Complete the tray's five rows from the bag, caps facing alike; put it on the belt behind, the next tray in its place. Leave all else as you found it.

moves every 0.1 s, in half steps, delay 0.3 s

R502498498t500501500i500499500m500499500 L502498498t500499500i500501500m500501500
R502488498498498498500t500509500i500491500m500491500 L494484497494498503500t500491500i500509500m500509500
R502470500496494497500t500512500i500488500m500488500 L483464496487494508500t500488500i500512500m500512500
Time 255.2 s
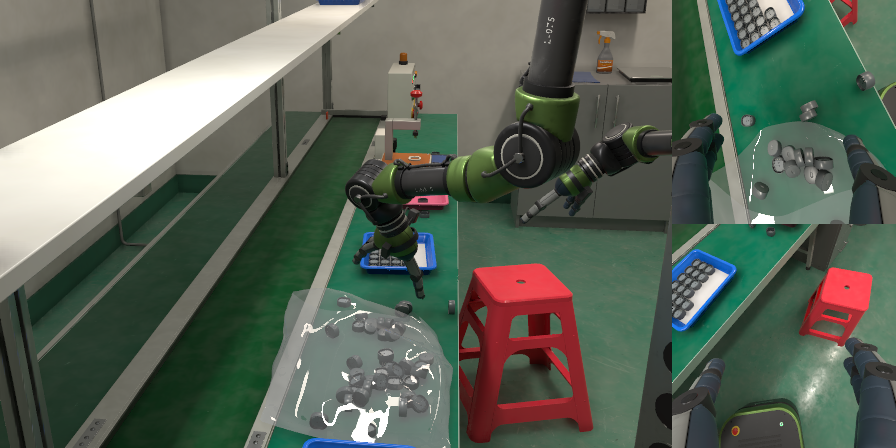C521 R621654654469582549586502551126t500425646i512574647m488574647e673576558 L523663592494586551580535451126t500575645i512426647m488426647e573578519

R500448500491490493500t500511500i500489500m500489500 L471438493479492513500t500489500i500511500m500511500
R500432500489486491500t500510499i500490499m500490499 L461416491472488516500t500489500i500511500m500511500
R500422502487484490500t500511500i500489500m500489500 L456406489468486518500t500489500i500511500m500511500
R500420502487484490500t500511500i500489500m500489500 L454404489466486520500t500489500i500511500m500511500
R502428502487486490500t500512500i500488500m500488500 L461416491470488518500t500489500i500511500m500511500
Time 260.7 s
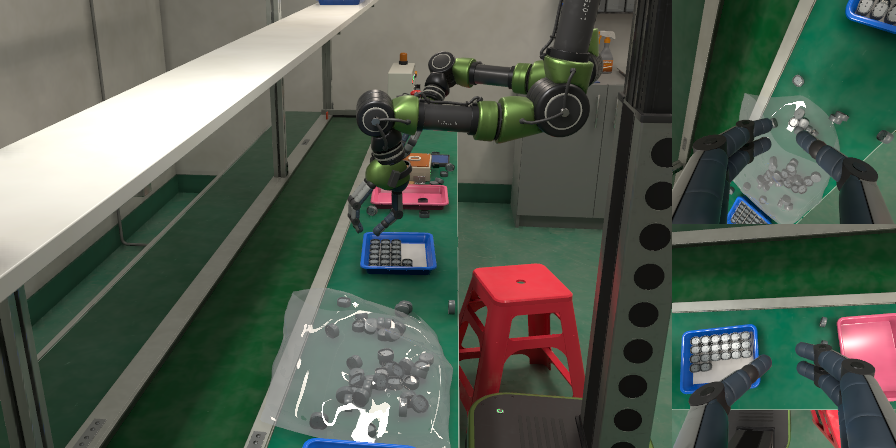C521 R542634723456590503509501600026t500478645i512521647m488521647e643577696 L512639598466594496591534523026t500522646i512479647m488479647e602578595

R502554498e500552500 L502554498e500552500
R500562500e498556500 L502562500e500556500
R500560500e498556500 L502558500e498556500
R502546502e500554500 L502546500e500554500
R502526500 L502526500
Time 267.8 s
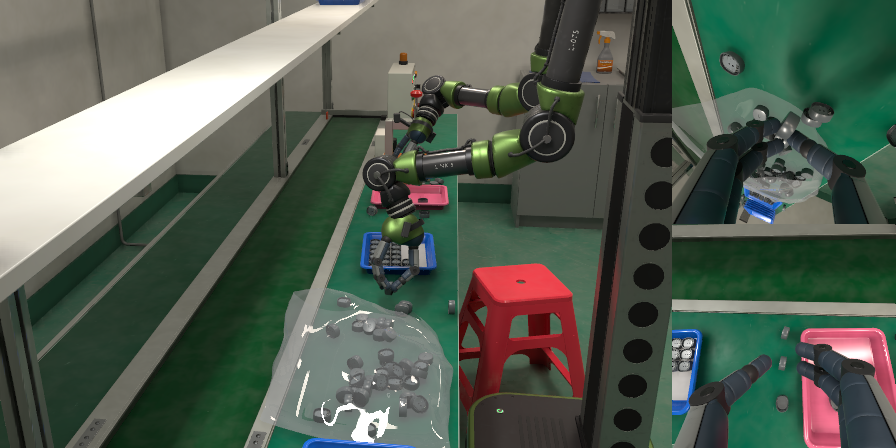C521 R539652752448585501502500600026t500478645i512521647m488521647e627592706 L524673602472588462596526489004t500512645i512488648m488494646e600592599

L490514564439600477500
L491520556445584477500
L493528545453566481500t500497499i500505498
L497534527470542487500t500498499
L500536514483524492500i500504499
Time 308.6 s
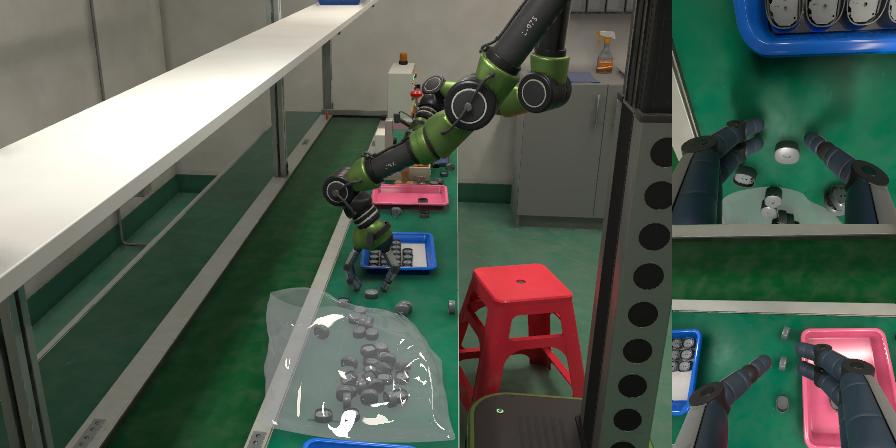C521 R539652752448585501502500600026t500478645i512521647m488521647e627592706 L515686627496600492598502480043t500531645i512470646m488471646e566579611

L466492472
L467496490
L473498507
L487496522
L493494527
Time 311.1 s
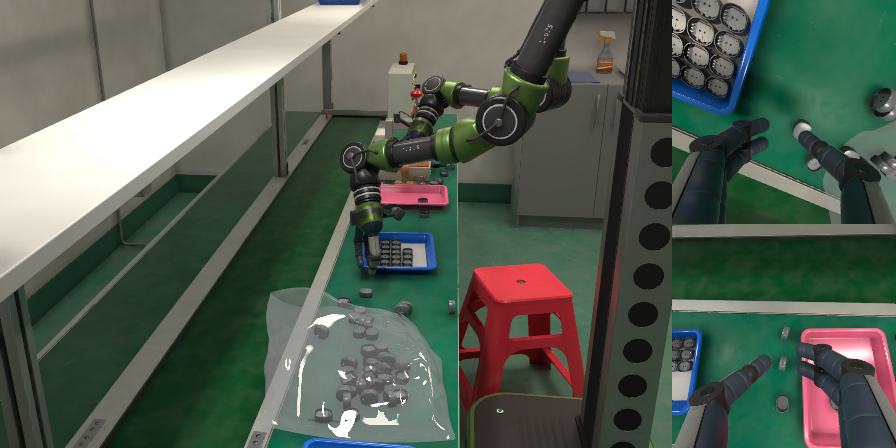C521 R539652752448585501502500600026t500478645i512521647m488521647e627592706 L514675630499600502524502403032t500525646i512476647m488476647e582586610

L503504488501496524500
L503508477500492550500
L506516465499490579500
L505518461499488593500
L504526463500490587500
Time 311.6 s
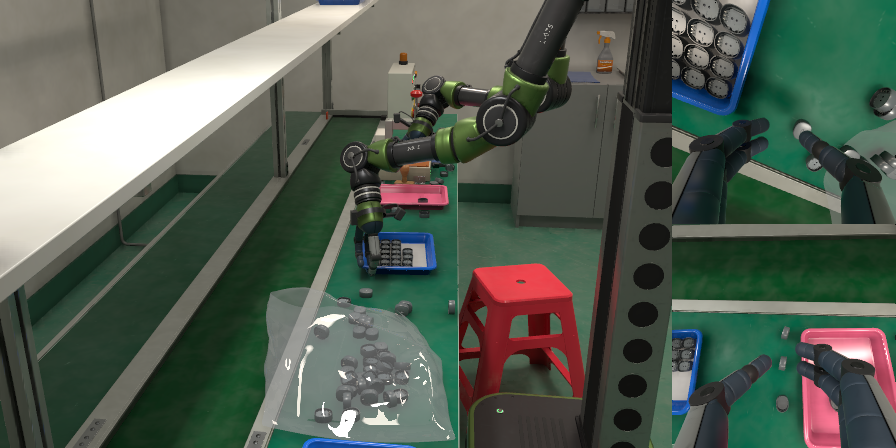C521 R539652752448585501502500600026t500478645i512521647m488521647e627592706 L514675629497600502524502403032t500525646i512476647m488476647e583587609

L503532471503492572500
L500538482502496548500
L501540490501498528500
L502532496
L502524498t500495500i500505500m500505500
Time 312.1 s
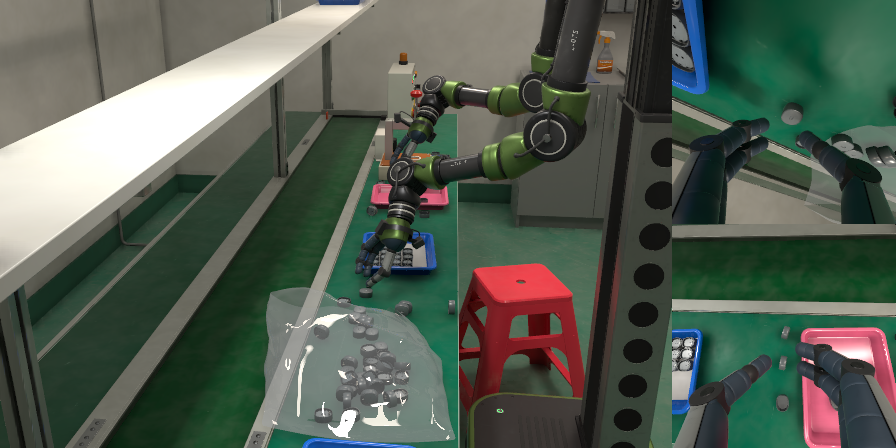C521 R540652752447585501502500600026t500478645i512521647m488521647e627592706 L513679623446584499526516405032t500525646i512476647m488476647e605592599

Lt500494500i500506500m500506500
hold
Lt500498499i500502499m500502499
Lt500495498i500504498m500504498
Lt500492497i500507498m500506498
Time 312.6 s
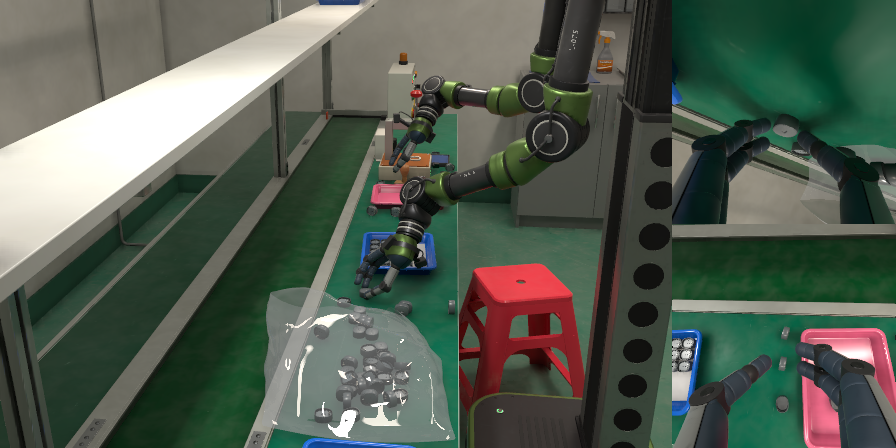C521 R539652752448585501502500600026t500478645i512521647m488521647e627592706 L512685622436577499524519405026t500522646i512479647m488479647e605592599

Lt500491497m500506498
Lt500493498i500508498m500504499
hold
L502500500i500510497m500501500
Lm500501500
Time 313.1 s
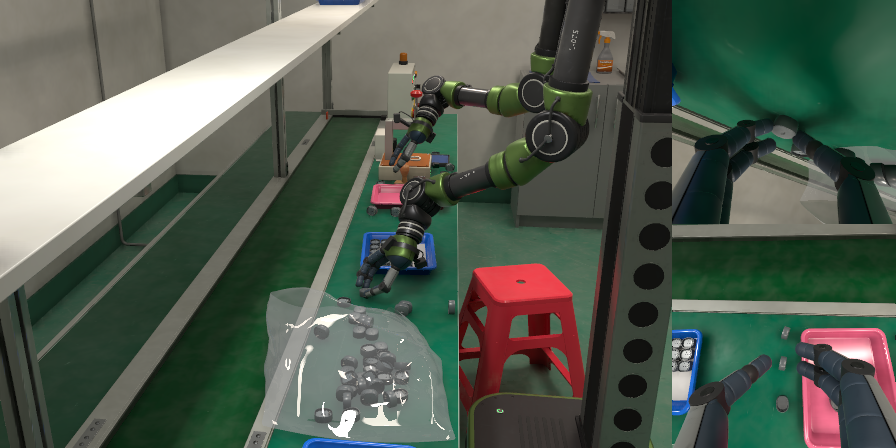C521 R539652752448585501502500600026t500478645i512521647m488521647e627592706 L512685621436577499524519405017t500517644i512480647m488486645e605592599

hold
hold
L502486500
L502472500
L502452498
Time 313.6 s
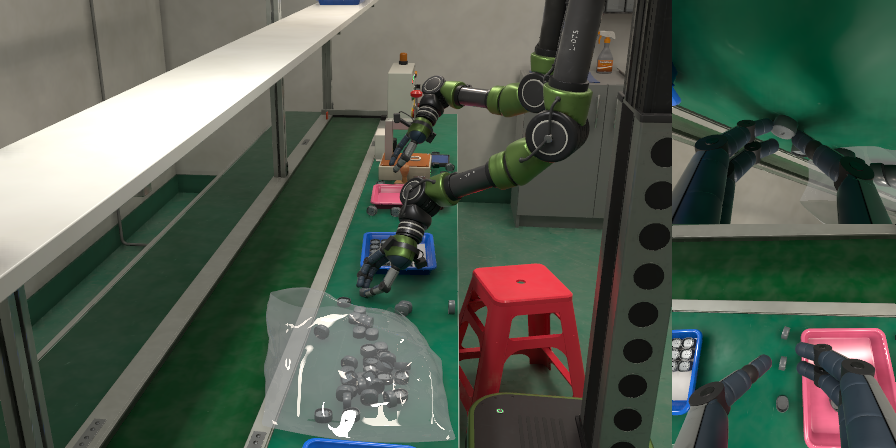C521 R539652752447585501502500600026t500478645i512521647m488521647e627592706 L513685622436577499524519405016t500517644i512480647m488488644e605592599

L502438498
L502436498
L500444498
L502466498
hold
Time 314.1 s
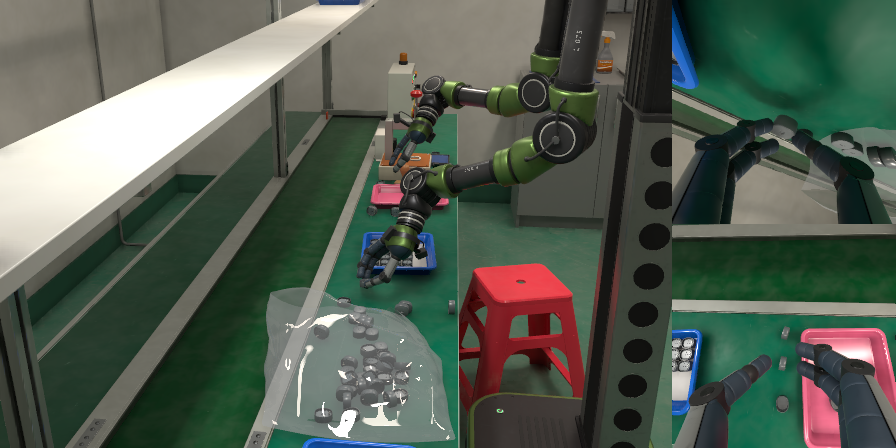C521 R539652752447585501502500600026t500478645i512521647m488521647e627592706 L513678622436577500524519405016t500517644i512480647m488488644e608592597

L502494500
hold
L502498500
hold
L502500502510488499500t500496499i500509497
L503502506528470495500m500499500
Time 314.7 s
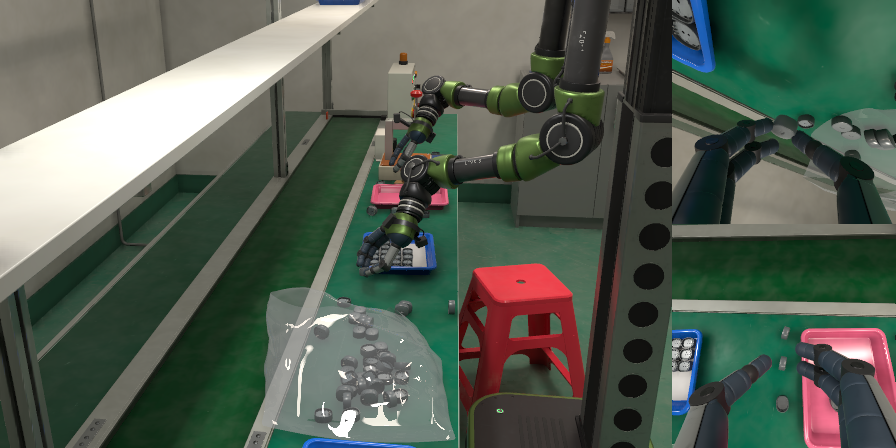C521 R539652752448585501502500600026t500478645i512521647m488521647e627592706 L513672622436577499524519405016t500517644i512480647m488488644e611592595

L505502511549446490500t500497500m500499501
L506504517565424486500
L506504519574410483500
L507506521578402480500i500507498
L509506521578398478500m500499500
L509506523576396477500
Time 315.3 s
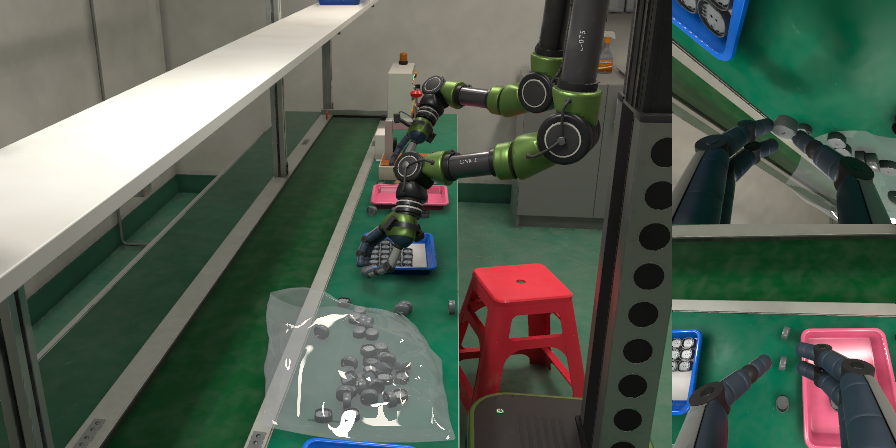C521 R539652752447585501502500600026t500478645i512521647m488521647e627592706 L513673623440580501547536419017t500518645i512481647m488487645e609592596

L509506523574396475500
L509506523571394473500
L509506521569392473500
L509506521565390472500
L511508521563390470500
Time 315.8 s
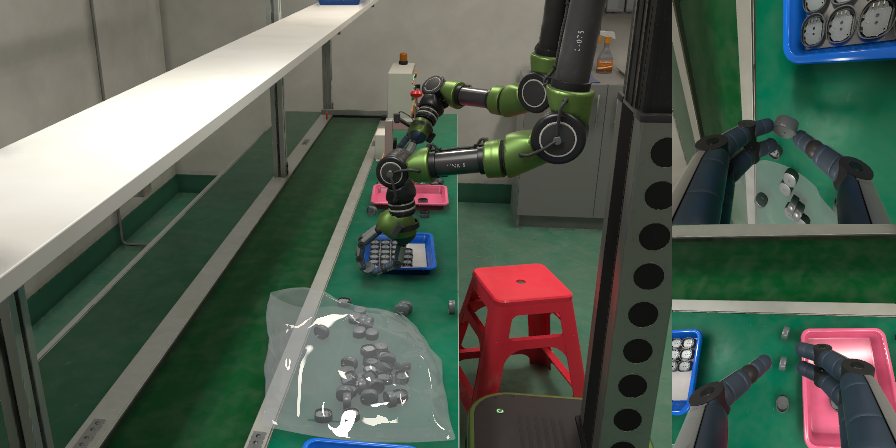C521 R539652752447585501502500600026t500478645i512521647m488521647e627592706 L515674628450586506586551494018t500518646i512481647m488486645e605592597

L511508521559390469500
L510512519553400471500
L508520515543414475500
L507528509530438482500
L509534505517462490500
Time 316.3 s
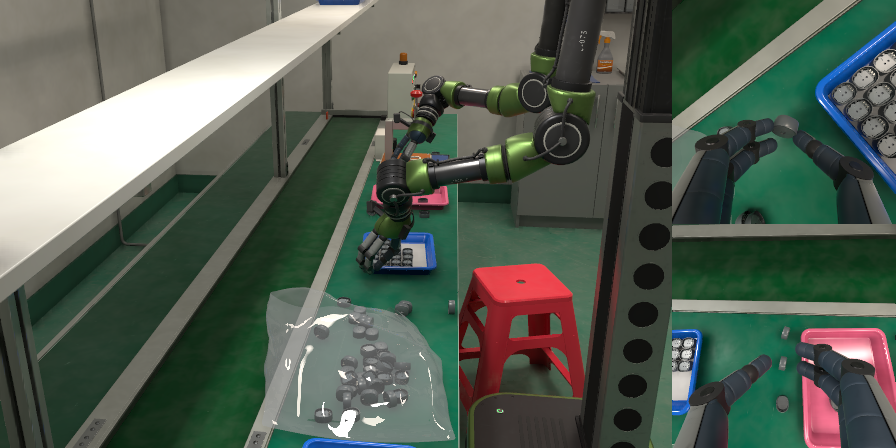C521 R539652752448585501502500600026t500478645i512521647m488521647e627592706 L517676632461591511566519573018t500518646i512481647m488486645e606592596

L508534501
L506526499504494500500
L507518495
L509508493
L515504490498500498500
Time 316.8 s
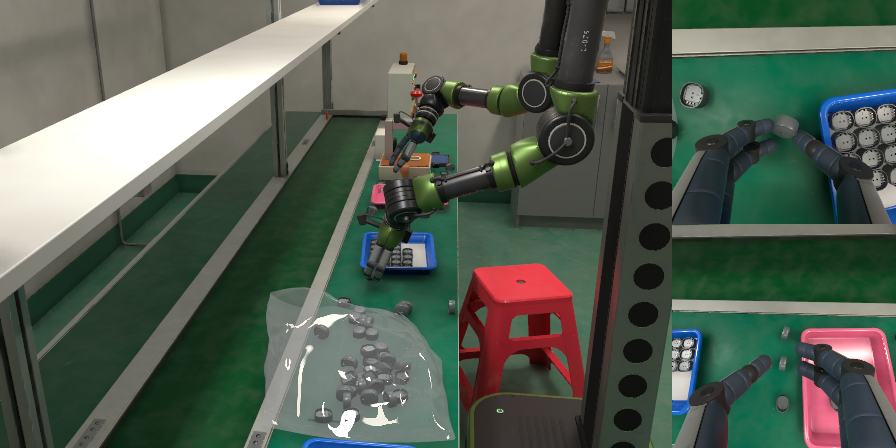C521 R539652752448585501502500600026t500478645i512521647m488521647e627592706 L518682635468593515530496595018t500518646i512481647m488486645e607592596

L515502490495500495500
L513502490493500493500t500498499i500503499
L509500493495500493500t500499500i500501500
L505500495t500502500i500498500m500498500
Lt500503500i500497500m500497500
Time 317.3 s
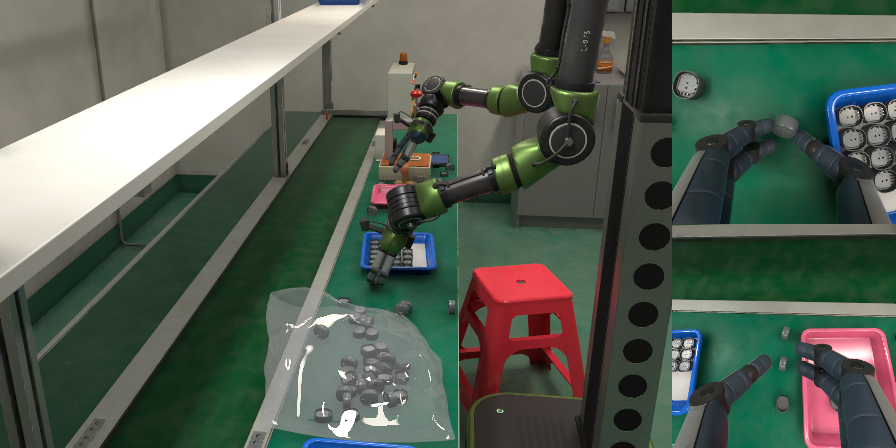C521 R539652752447585501502500600026t500478645i512521647m488521647e627592706 L520684633468594514530496595018t500518646i512481647m488486645e608592595

Lt500504500i500496500m500495500
Lt500508500i500492500m500490501
Lt500508500i500494500m500490501
Lm500491501
hold
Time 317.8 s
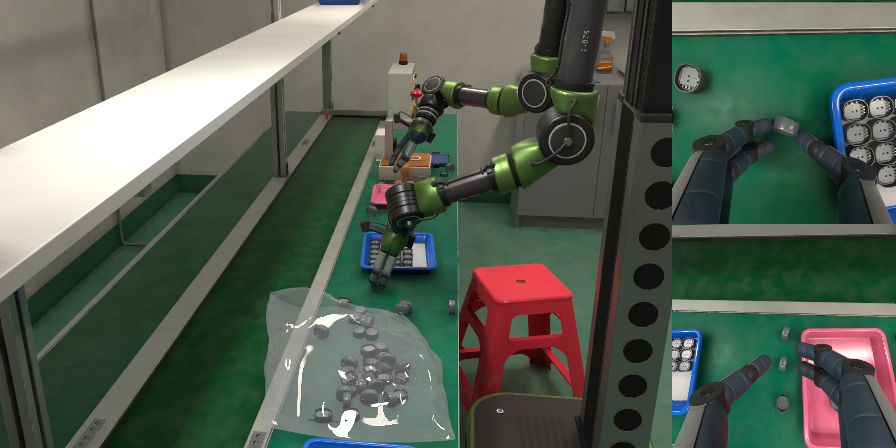C521 R539652752448585501502500600026t500478645i512521647m488521647e627592706 L521684633471595512530497595023t500521646i512478647m488484645e607592595

hold
hold
hold
hold
hold
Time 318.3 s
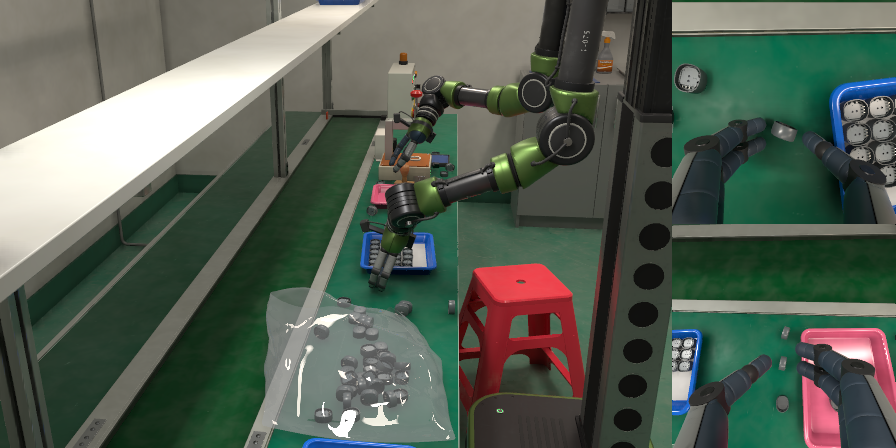C521 R539652752448585501502500600026t500478645i512521647m488521647e627592706 L521684633471595512530497595040t500529646i512472647m488473647e607592595

L492496503
L483494506
L475490509
L471490508
L465490496
L462492483
L475494475
L499496472
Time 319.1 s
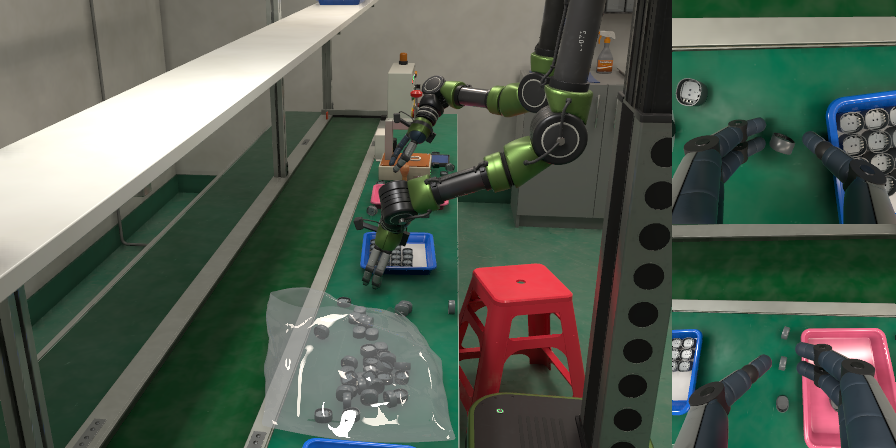C521 R539652752448585501502500600026t500478645i512521647m488521647e627592706 L517683634471595512530497595040t500529646i512472647m488473647e604592596

L515494476
L523494477
L526494481
L526492483
L520478485500498500500
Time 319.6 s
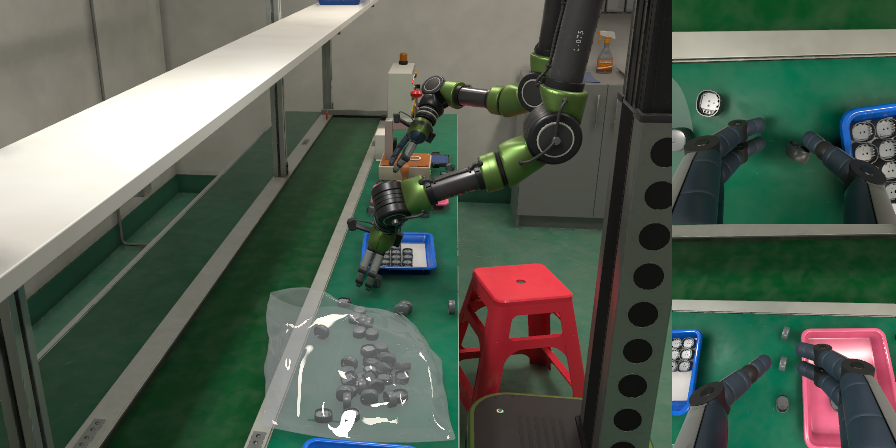C521 R539652752448585501502500600026t500478645i512521647m488521647e627592706 L514682629471595512530497595040t500529646i512472647m488473647e602592596

L517466490502492496500
L516460500502474484500
L517464508503450471500t500499500i500501500
L518474518501426458500t500496499i500503499m500503499
L517484524498410452500t500497500i500503500m500502500
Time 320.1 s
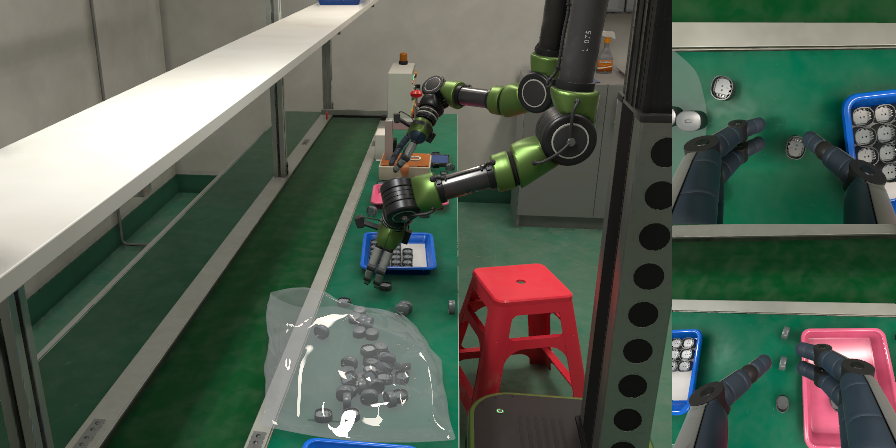C521 R539652752448585501502500600026t500478645i512521647m488521647e627592706 L518679627472595512527496596040t500529646i512472647m488473647e608592595

L515490524497416456500t500497499i500503499m500503499
L511494521496432466500t500500501i500501500m500501500
L508496513496458480500
L505498505m500500501
hold
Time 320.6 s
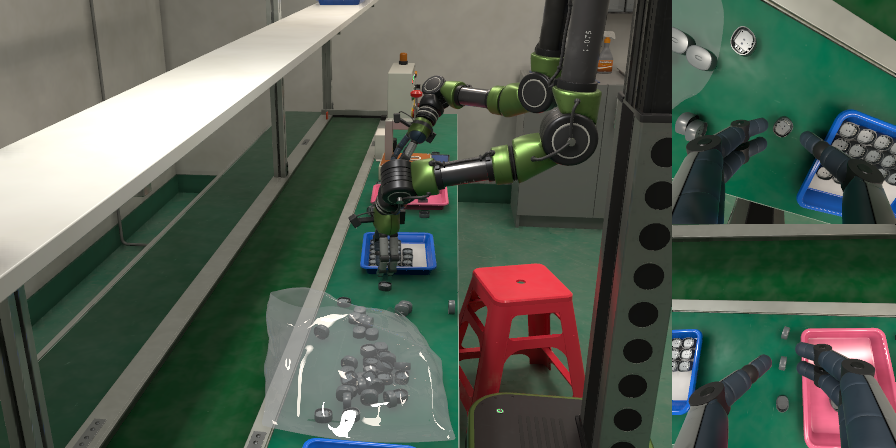C521 R539652752448585501502500600026t500478645i512521647m488521647e627592706 L522675630496600503477497597034t500526645i512475646m488475646e609592595

Lt500500499
hold
hold
L504518500498500500500
L506536497496498498500
L506550497494498499500
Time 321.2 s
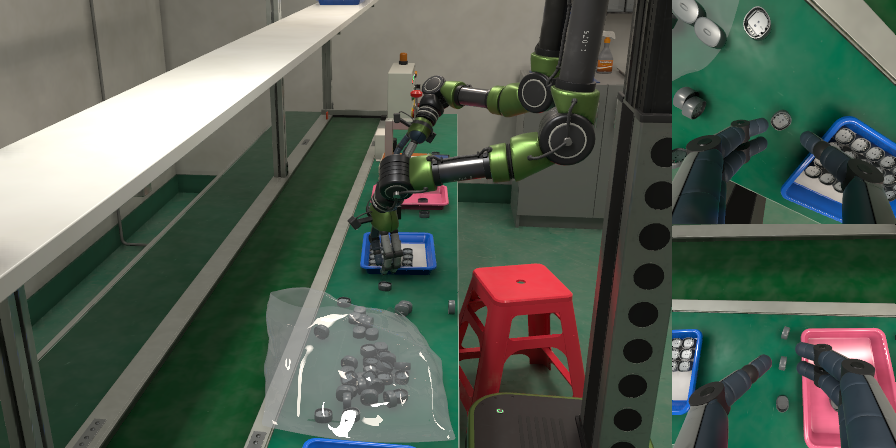C521 R539652752447585501502500600026t500478645i512521647m488521647e627592706 L523674631502600501464500593034t500526645i512475646m488475647e608592596

L504554498
L504544500496500498500
L502532500
hold
L502508498
